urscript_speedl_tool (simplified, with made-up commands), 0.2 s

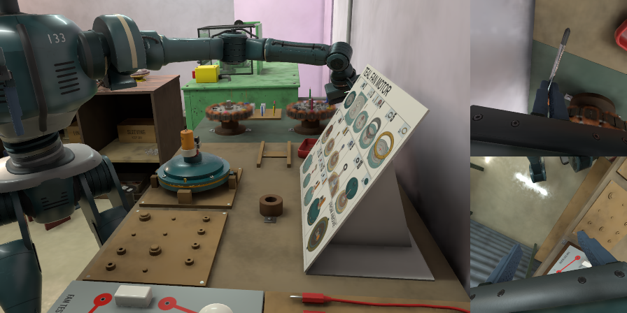R -381 149 523, 0 100 0, 81 0 58, 92. L 336 314 1112, 31 88 36, -95 27 15, 5. Base. Camera 386, -2 36 93, 100 5 0

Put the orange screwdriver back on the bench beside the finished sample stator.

right: speedl(in_tool([0.000, 0.000, 0.000, 0.00, 0.00, 0.00]), a=5)
right: rq_move(43)
left: speedl(in_tool([0.017, 0.014, 0.186, 0.00, 0.00, 0.00]), a=5)
left: rq_move(255)
set_base([0.000, 0.000, 0.00])
